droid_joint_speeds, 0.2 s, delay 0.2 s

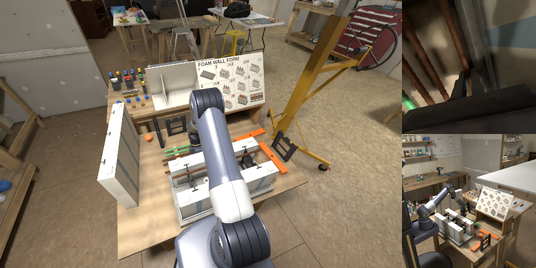R joints 5 66 74 -2 59 87, 499 -44 38, -32 0 -95, -95 1 32, 12. Torso joints 475. Base. Head -20 47. Camera 17 125 821, 64 -24 -73, -35 -94 0

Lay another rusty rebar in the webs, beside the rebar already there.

[0.02, -0.57, 0.21, 0.04, 0.19, -0.05, 1.00, 0.000, 0.000, 0.000, 0.00, 0.00, 0.00]
